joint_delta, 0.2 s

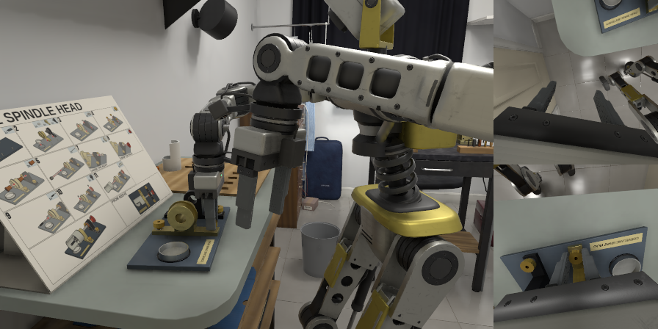R joints 81 4 -93 82 -98 85 -91, 422 53 902, 0 0 -100, 19 98 0, 24. L joints 80 81 -67 128 -89 95 2, 353 320 1030, 15 0 -99, -68 -72 -10, 72. Torso joints 429. Base. Camera 427 793 1229, -11 -96 -26, -99 12 -2

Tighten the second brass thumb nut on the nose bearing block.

R496502505499495505642490 L500499500500500501501500 B500500500
